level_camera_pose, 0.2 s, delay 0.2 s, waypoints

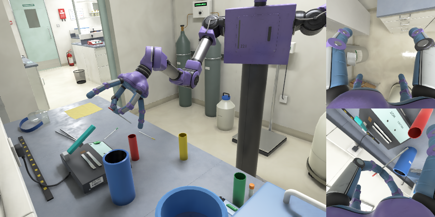R -212 345 774, -59 64 -49, 62 -2 -78, 0, tips 0 -8 163, 140 0 161, 0 8 163, -121 0 175. L 710 157 756, -5 83 -56, -100 0 10, 195, tips 0 110 179, 110 0 179, 0 -110 179, -110 0 179. Camera 587, -3 40 91, 100 8 0
R447586443441564451562498422000t500500500i500500500m500500500r500500500 L677539439495583444400500510195t500500500i500500500m500500500r500500500

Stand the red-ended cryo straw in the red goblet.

R445589441441564451564500423000t500503497m500495497r499500499
